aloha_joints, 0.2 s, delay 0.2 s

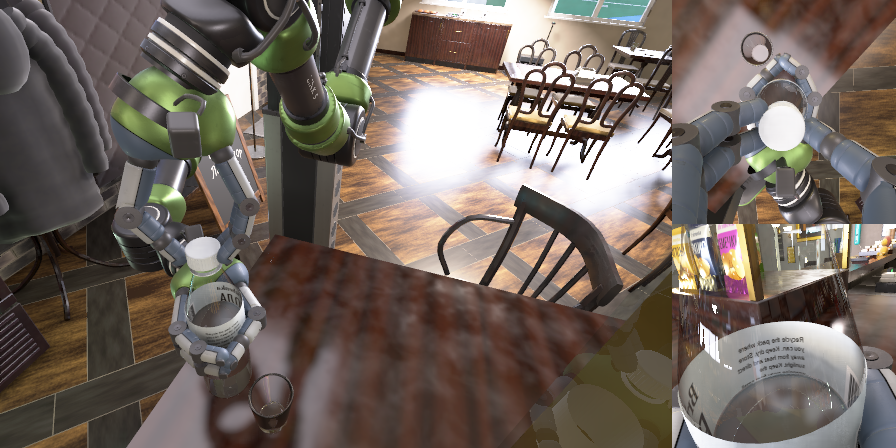R joints -25 36 50 93 -53 -5, 752 223 1214, 79 61 0, 61 -79 0, 0, tips 0 -6 141, 12 2 142, -12 2 143. L joints -1 43 95 24 -101 134, 712 191 1322, 20 15 -97, 59 -81 0, 22, tips 0 20 144, 12 -20 146, -12 -19 146. Torso joints 816. Camera 921 364 1546, -78 -17 -60, -27 96 8
[-0.014, 0.755, 1.657, 0.417, -1.767, 2.346, 0.18, 0.000, 0.020, 0.144, 0.012, -0.020, 0.146, -0.012, -0.019, 0.146, -0.437, 0.629, 0.875, 1.621, -0.924, -0.082, 0.00, 0.000, -0.006, 0.141, 0.012, 0.002, 0.142, -0.012, 0.002, 0.143, 0.816]

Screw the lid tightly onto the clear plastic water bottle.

[0.054, 0.796, 1.569, 0.726, -1.933, 1.996, 0.06, 0.000, 0.013, 0.142, 0.012, -0.013, 0.144, -0.012, -0.013, 0.144, -0.436, 0.630, 0.875, 1.620, -0.927, -0.079, 0.00, 0.000, 0.003, 0.137, 0.012, -0.005, 0.139, -0.012, -0.005, 0.139, 0.816]
